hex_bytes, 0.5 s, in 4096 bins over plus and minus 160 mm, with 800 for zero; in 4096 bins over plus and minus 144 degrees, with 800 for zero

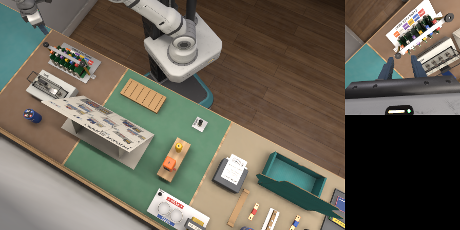R -580 1007 741, -1 100 -1, 46 0 -89, 39. Base. Camera 2080, 0 95 31, 100 0 0

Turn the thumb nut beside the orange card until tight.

done
